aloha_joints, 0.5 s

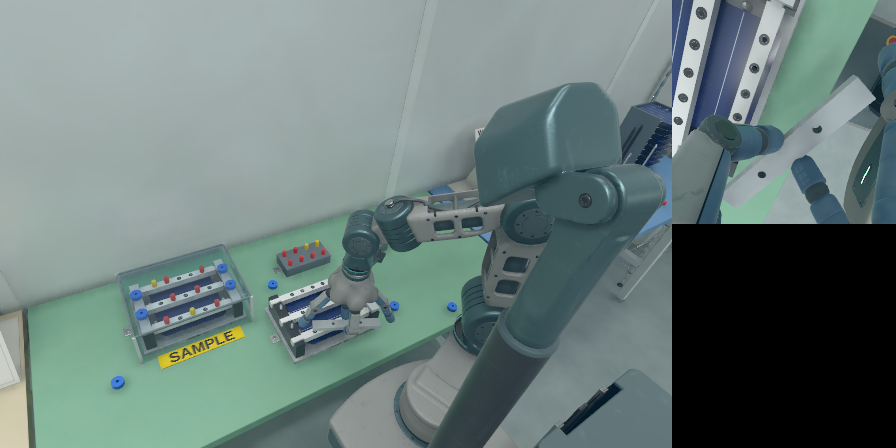R joints 70 -117 -3 126 0 57 -108, 308 52 137, 0 0 -100, -91 41 0, 17, tips 0 -14 157, 101 0 154, 0 22 157, -98 0 156. Torso joints 551. Base. Camera -150 453 921, 62 -45 -64, -52 -85 10
[1.216, -2.050, -0.050, 2.202, 0.006, 0.989, -1.887, 0.11, 0.000, -0.014, 0.157, 0.101, 0.000, 0.154, 0.000, 0.022, 0.157, -0.098, 0.000, 0.156, 0.551, 0.000, 0.000, 0.000]

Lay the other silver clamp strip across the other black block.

[1.061, -1.882, 0.219, 1.866, 0.008, 1.056, -1.101, 0.01, 0.000, -0.007, 0.153, 0.098, 0.000, 0.155, 0.000, 0.010, 0.151, -0.098, 0.000, 0.155, 0.551, 0.000, 0.000, 0.000]
